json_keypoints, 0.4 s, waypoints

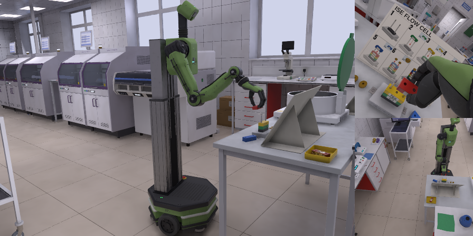R 600 -222 169, 13 -2 -99, 97 -20 13, 23, tips 15 29 124, 21 66 125, 4 66 125, -12 65 121. Base. Camera 925 -1802 456, -45 87 -22, 89 46 -4
{"arm": {"points": [585.1, -219.8, 288.1, 579.8, -217.5, 166.4, 621.2, -226.1, 171.8], "thumb": [15.3, 28.5, 124.0], "index": [21.3, 66.2, 125.2], "middle": [4.3, 66.0, 124.7], "ring": [-12.1, 64.7, 121.3]}, "base": [0.0, 0.0, 0.000]}

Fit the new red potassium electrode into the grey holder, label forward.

{"arm": {"points": [634.0, -213.7, 276.7, 621.9, -208.4, 156.6, 649.1, -214.1, 156.8], "thumb": [15.3, 50.5, 116.0], "index": [20.3, 54.2, 121.2], "middle": [4.6, 60.4, 122.8], "ring": [-11.6, 59.2, 120.0]}}
